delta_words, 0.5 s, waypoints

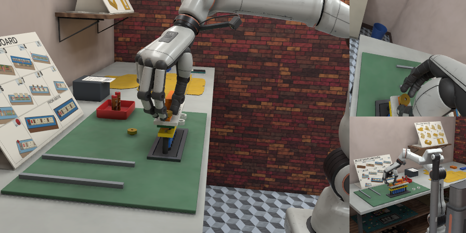R -8 238 801, 0 100 0, -67 0 -75, 28, tips 21 42 176, 34 91 178, 8 91 178, -14 57 92, -31 56 84. Base. Camera 368, 1 30 95, 100 -4 0

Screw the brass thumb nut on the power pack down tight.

R left 1 down 1 cw 2 close 9t500504500i500496500m500495500r500501502l501500501
